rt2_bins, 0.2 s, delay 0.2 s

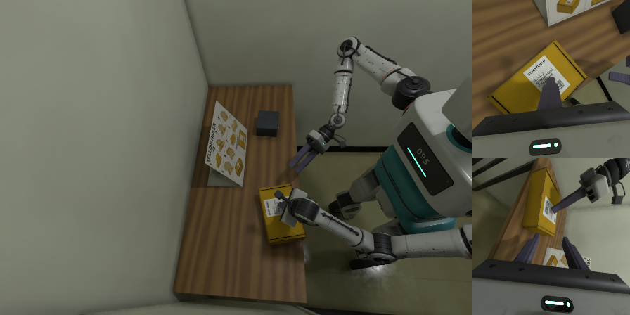R 434 -179 136, 77 48 -41, 47 0 88, 60. L 526 -39 93, 15 -39 -91, -57 -79 24, 0. Base. Camera 660 260 1061, 2 -51 -86, -98 15 -11

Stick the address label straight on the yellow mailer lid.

0 128 128 128 128 128 128 135 124 128 119 128 128 128 255 128 128 128
